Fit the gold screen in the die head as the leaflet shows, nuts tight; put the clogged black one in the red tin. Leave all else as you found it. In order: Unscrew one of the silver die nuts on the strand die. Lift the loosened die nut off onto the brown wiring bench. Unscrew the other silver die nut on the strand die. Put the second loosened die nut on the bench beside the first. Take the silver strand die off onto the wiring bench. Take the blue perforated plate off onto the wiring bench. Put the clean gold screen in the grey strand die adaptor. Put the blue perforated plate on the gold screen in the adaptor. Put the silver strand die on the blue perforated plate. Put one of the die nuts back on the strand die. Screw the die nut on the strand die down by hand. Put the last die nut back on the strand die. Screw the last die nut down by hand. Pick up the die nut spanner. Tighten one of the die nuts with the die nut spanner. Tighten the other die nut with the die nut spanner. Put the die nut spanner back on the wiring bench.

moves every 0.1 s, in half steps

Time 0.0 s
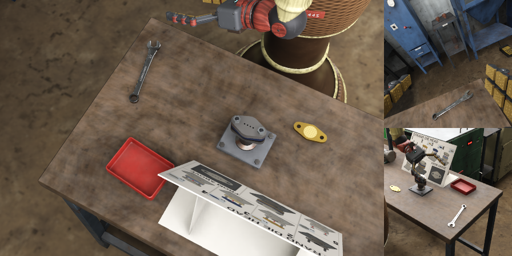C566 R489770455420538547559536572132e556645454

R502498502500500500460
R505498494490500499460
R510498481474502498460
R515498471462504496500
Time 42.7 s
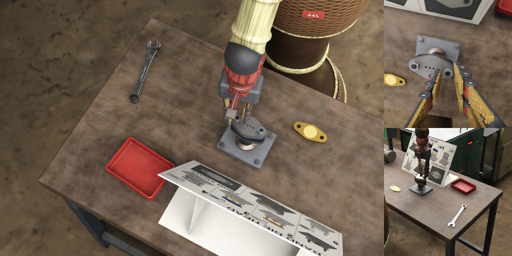C566 R519807397500600500404500529024e545649448

hold
hold
hold
hold
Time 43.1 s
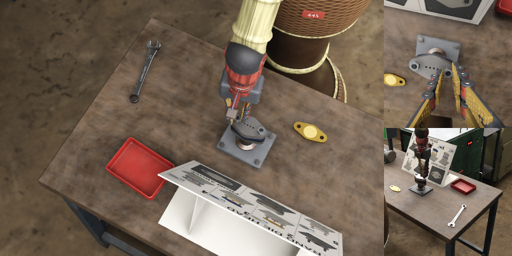C566 R520807397500600500404500529017e546649448

hold
hold
R502498500500474500500
R502496500500432500500
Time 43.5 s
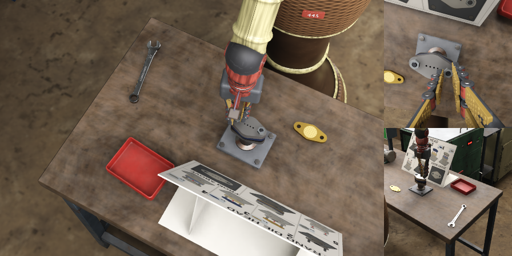C566 R520807397500600500401499517016e546649448

R502496500500398498500
R502496500500384498500
R502496500498384500500
R502496500498384500500
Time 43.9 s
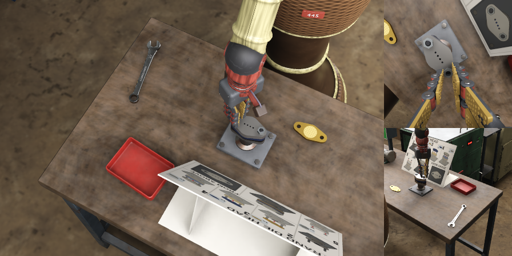C566 R519807397500600501413500450016e546649448

R502496500498384498500
R502496500500382500500
R502496500500382500500
R504496500500384500500
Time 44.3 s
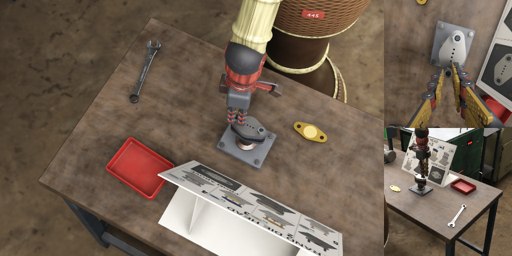C566 R519807397500600500487500401016e546649448

R504496500500384498500
R504494500500384498500
R504494502500384498500
R504494502498384500500
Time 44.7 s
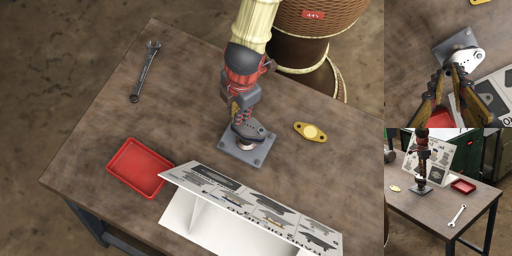C566 R519807397500600500555500416016e546649448

R504494502498382500500
R504494502500382500500
R504494502500384500500
R504494502500384500500
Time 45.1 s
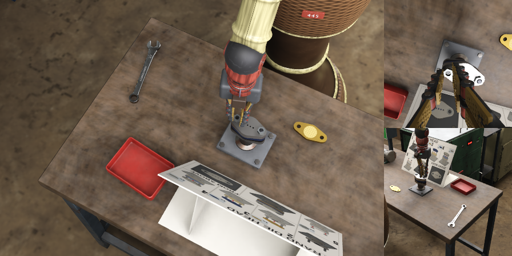C566 R519807397500600499600500493016e546649448

R504494502500384500500
R504494502502384500500
R504494502500384500500
R504494502500382500500
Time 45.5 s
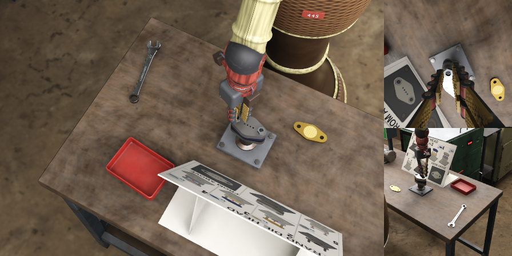C566 R519807397500600500573500568016e546649448

R502492504500382500500
R502492504500384500500
R502492502500384500500
R502492502500384500500
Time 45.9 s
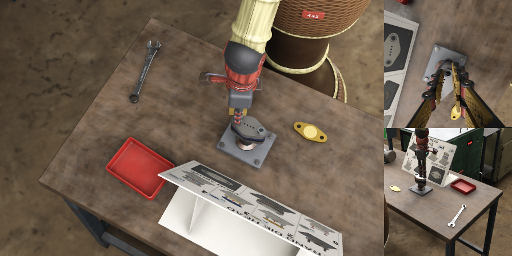C566 R520807397500600500500500600016e546649448

R502492502500384500500
R502494502500384500500
R502498502500408500500
R502498502500450500500
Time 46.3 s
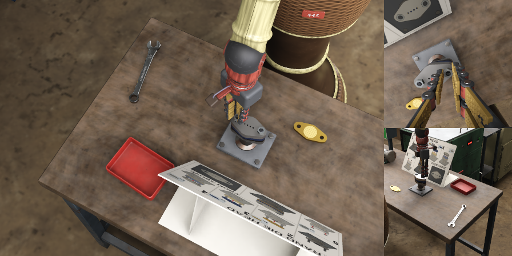C566 R520806397500600500439500579016e546649448

hold
hold
hold
R498478504500510500500
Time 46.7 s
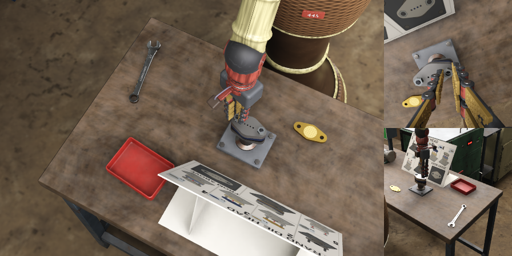C566 R520806397500600500434500575016e546649448

R493460505500520500500
R479458514500530500500
R464474525500536500500
R449488531500540500500
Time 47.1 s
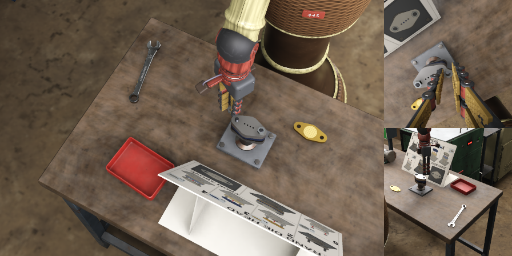C566 R514800401500600500452500588016e545645452

R445494533500540500500
R447504533500540500500
R453510532500540502500
R466522525502540502500
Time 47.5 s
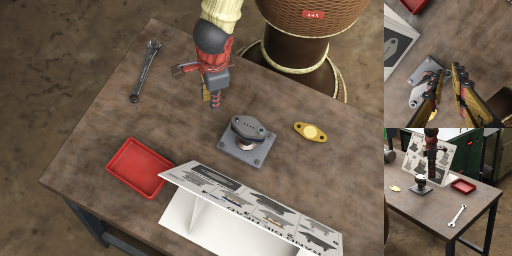C566 R503801407501600499479501598016e538646456

R478534518502540502500
R489550511502540502500
R495558506500538502500
R502564504500538500500
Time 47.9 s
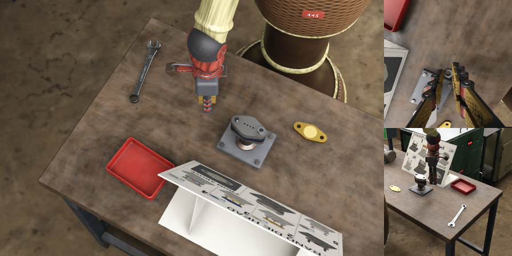C566 R501811408500600501503499600016e534652453

R504564502498540502500
R502564502498540502500
R502564502498540502500
R502564502500540500500
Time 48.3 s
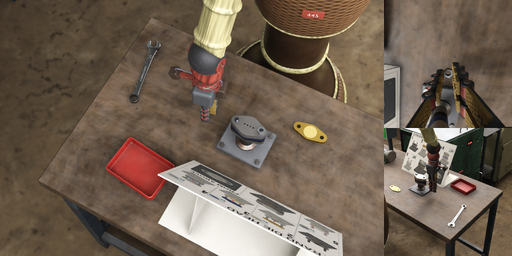C566 R501826408500600500534500594016e530663448

R504560502500536500500
R504546502500524502500
R504530502498512502500
R502512502
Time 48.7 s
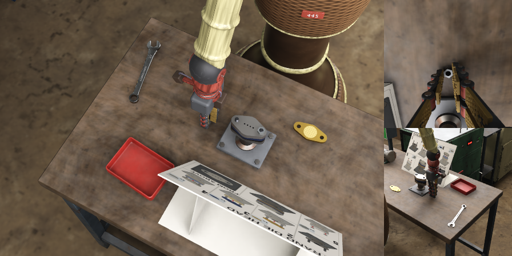C566 R501836408500600500548500588016e527671444

hold
R502498502500500500500
hold
hold
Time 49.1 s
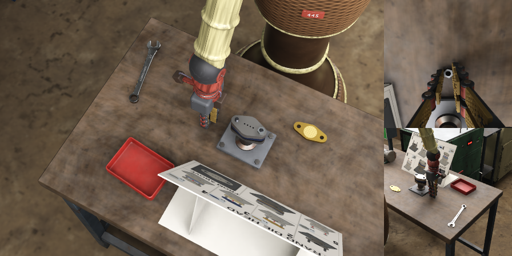C566 R501836408500600500548500588016e527672444

R502498502500500500512
hold
hold
hold
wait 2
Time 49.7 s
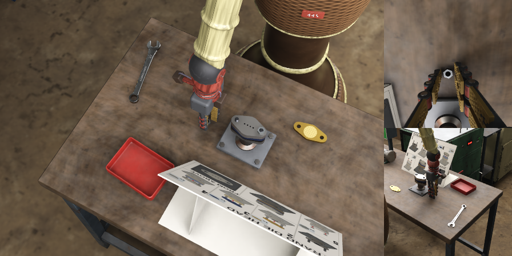C566 R501836408500600500548500588025e527672444

R502496500
hold
R502484500500504500500
R502462502500508500500
R502438500500518500500
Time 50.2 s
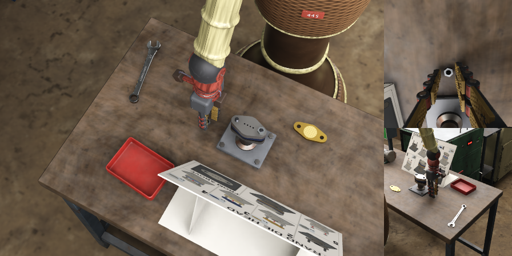C566 R501833408500600500550500586028e528669445

R502424502500530500500
R502416502500538500500
R502416502500540500500
R502418500502540500500
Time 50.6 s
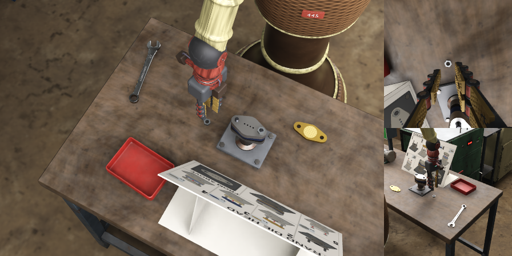C566 R501817409500600499569501572028e532657451

R504422498502540500500
R511430493500540500500
R525442488500540498500
R540460480500540498500
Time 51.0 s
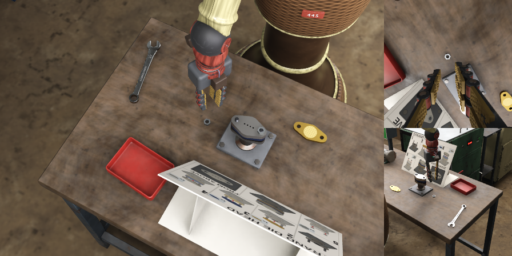C566 R502805408499600499585501553028e537647455

R555476471502540500500
R564490464502540500500
R568494460500540500500
R570496460498540500500
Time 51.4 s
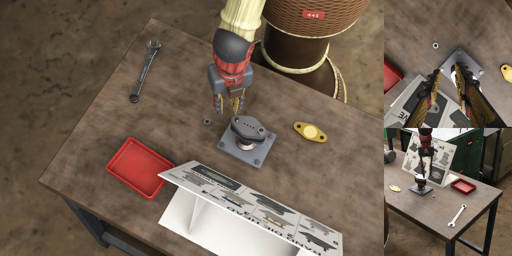C566 R515801400499600500597501524028e545646452

R572496463498540498500
R570496462500540498500
R568498462500540498500
R557510467500538500500
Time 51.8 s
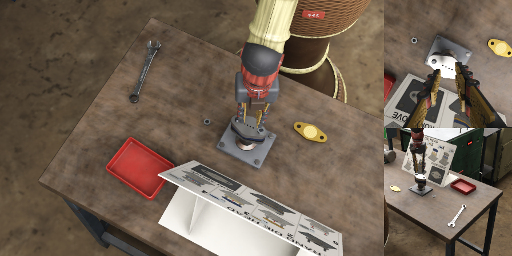C566 R529801392500600500600500495028e552646447

R540526480498536500500
R521534492498528500500
R506530499
R500518500498528498500
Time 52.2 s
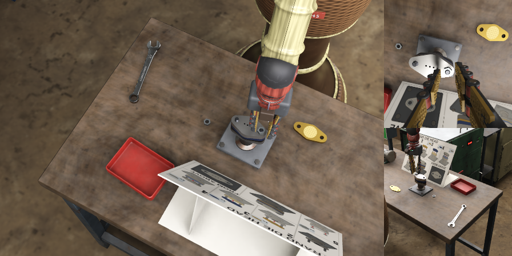C566 R535807389499600500597501476028e555650443

R500508504500568498500
R500498502500604500500
R500496502500616500500
R502496502500618500500
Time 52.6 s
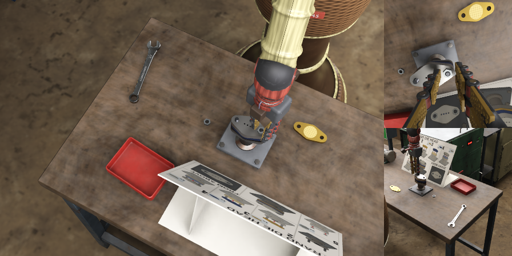C566 R534808389500600500566500425028e554651442

R500498504500618500500
R500498502500620500500
R500498502500620500500
R502496502500594502500
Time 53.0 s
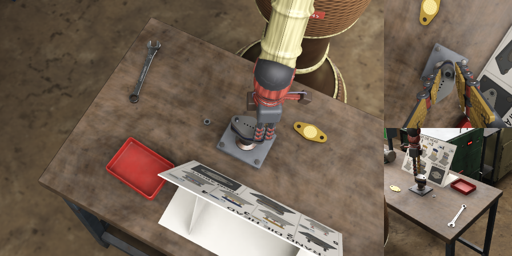C566 R534809389500600500489500401028e554651442

R502496502500548502500
R502496502500514500500
hold
hold
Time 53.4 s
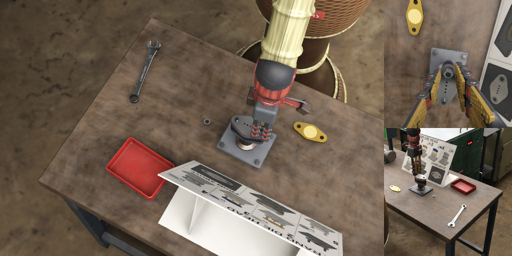C566 R535809389500600500468500405028e554651442

hold
hold
R500496502500500500479
hold
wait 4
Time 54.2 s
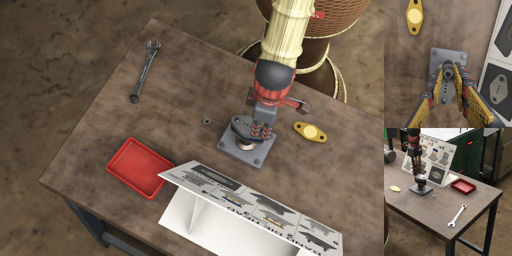C566 R534808389500600501468501405018e554651442

hold
hold
hold
hold
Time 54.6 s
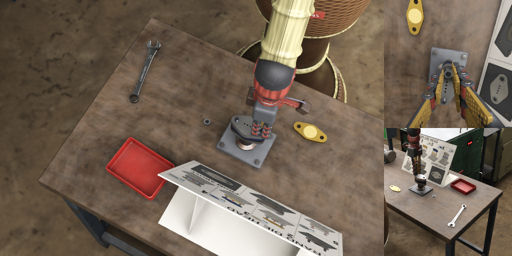C566 R534808389500600501468501405016e554651442

R500498502498476500500
R500498502498432500500
R502498500498396500500
R502498500500384500500
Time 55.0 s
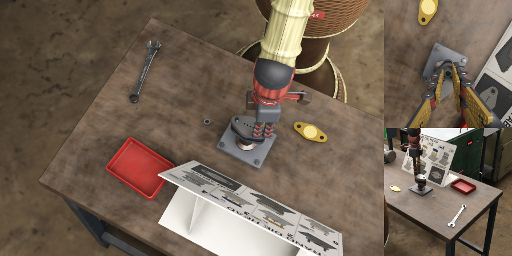C566 R534808389500600500506500400016e554651442

R504498502500382500500
R504498502500382500500
R504498504500382500500
R504498504500384500500
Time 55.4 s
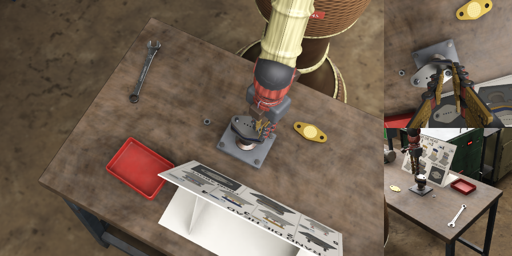C566 R534808389500600500577500437016e554651442

R502498504500384500500
R502498504500384500500
R502498504500384500500
R502498504500382500500
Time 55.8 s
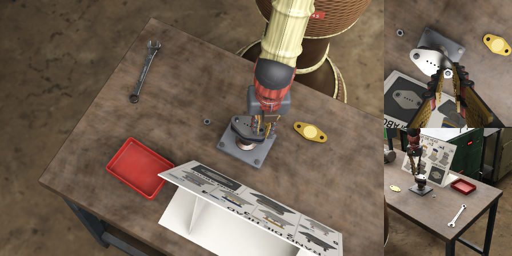C566 R534808389500600500600500502016e554651443

R502498504500382500500
R500498504500384500500
R500498504500384500500
R500498504500384500500
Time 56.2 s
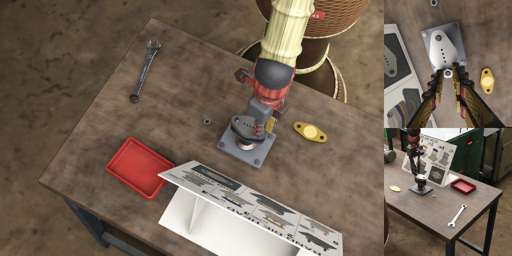C566 R534808389500600500567500575016e554651443

R500498504500384500500
R500498504500384500500
R500498502500382500500
R498498502500382500500
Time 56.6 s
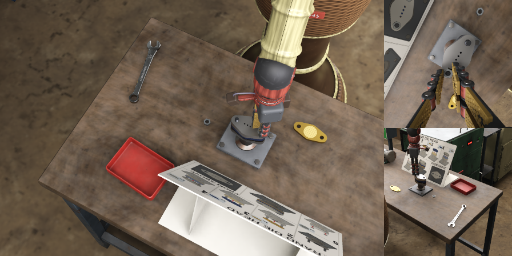C566 R534808389501600500481500598016e554651443

R498498502500384500500
R498498502500384500500
R498498502498408500500
R498498502498452500500
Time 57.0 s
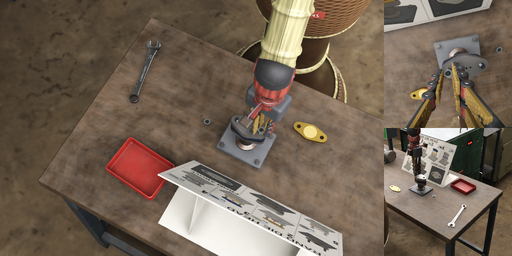C566 R534808389500600501422500562016e554651442

hold
R500500500500498502500
hold
hold
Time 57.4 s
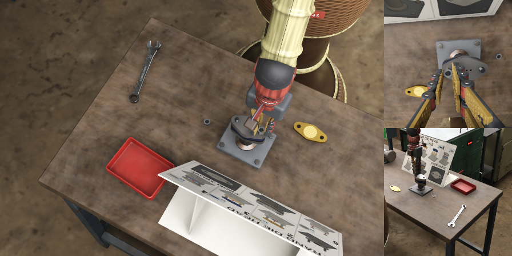C566 R534808389500600500415500552016e554651442

R498498500500504500510
R498498500500512500508
R498498502500550500500
R498498502498592500500
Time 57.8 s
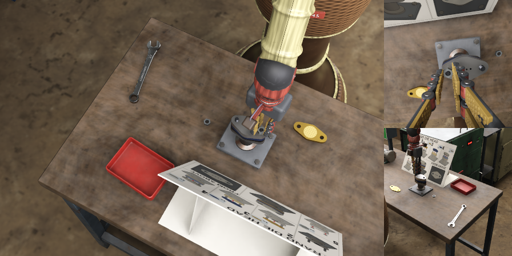C566 R534808389500600501422500562016e554651442

R498498502498618500500
R500498502500622500500
R500496500500620500500
R502496500500620502500
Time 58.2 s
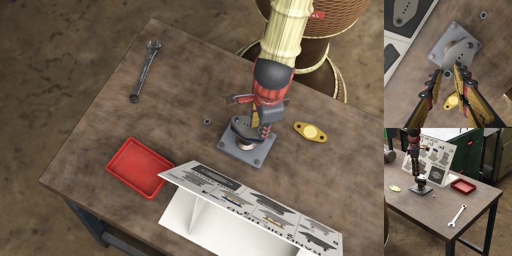C566 R534809389501600500493500600024e554651443

R500496500500620502500
R502496502500620500500
R500496502500620500500
R500496502500620500500
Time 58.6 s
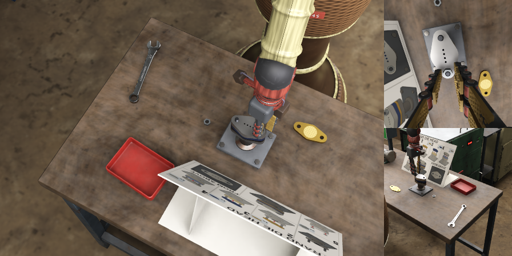C566 R534808389500600500562500579024e554651443

R500498502500618500500
R500498502500618500500
R500498502500620500500
R500496502500620500500
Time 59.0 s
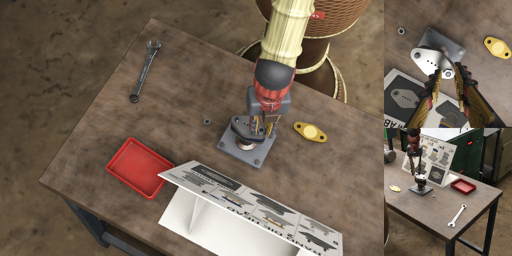C566 R534809389500600500600500497024e554651442

R502496502500620500500
R502496502500620500500
R502496502500620500500
R500496502500620500500
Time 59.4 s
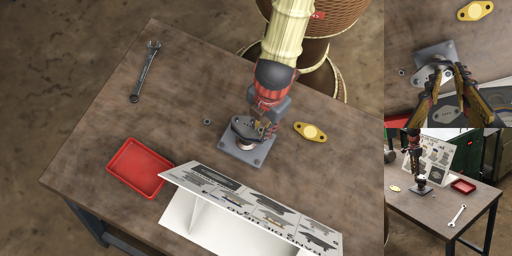C566 R534809389500600500564500423024e554651442

R500498502500620500500
R500498502500618500500
R500498502500618500500
R500496502500620500500
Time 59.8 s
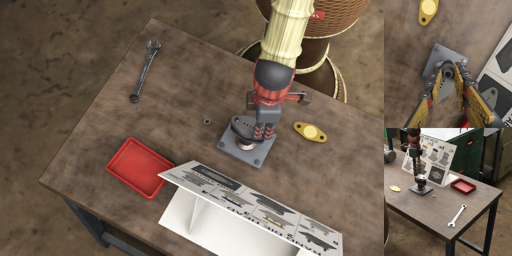C566 R534809389500600500486500401024e554651442

R500496502500620500500
R502496502500620502500
R502496502500620502500
R502496502500620500500
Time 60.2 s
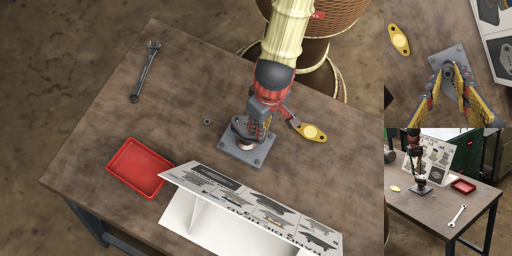C566 R534809389500600500417500444024e554651442

R500498502500618500500
R500498502500612500500
R500498502500572500500
R500496502500530500500
